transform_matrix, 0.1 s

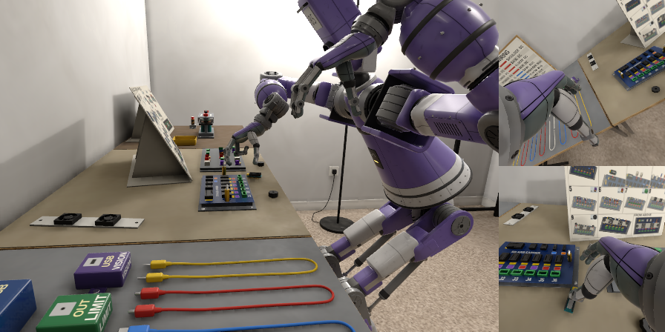R 465 -52 55, 8 47 -88, 96 -27 -6, 71, tips 15 6 124, 23 92 125, 6 91 125, -10 40 66. L 348 367 259, 0 0 -100, -100 0 0, 96, tips 15 12 123, 21 -106 124, 4 -106 125, -13 -107 122. Base. Camera 565 965 317, -11 -96 -26, -99 12 1
right matrix: 0.271 0.959 0.076 0.465 0.839 -0.275 0.470 -0.052 0.472 -0.064 -0.879 0.055; gripper: 0.071; thumb: 0.015 0.006 0.124; index: 0.023 0.092 0.125; middle: 0.006 0.091 0.125; ring: -0.010 0.040 0.066
left matrix: 0.000 -1.000 0.000 0.348 -1.000 0.000 0.000 0.367 0.000 0.000 -1.000 0.259; gripper: 0.096; thumb: 0.015 0.012 0.123; index: 0.021 -0.106 0.124; middle: 0.004 -0.106 0.125; ring: -0.013 -0.107 0.122
base: 0.000 0.000 0.000

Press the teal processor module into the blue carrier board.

right matrix: 0.420 0.901 0.108 0.460 0.804 -0.424 0.417 -0.049 0.422 -0.088 -0.902 0.055; gripper: 0.049; thumb: 0.015 0.016 0.124; index: 0.023 0.079 0.125; middle: 0.006 0.079 0.125; ring: -0.009 0.040 0.066
left matrix: 0.001 -1.000 0.000 0.348 -1.000 -0.001 0.000 0.367 0.000 0.000 -1.000 0.259
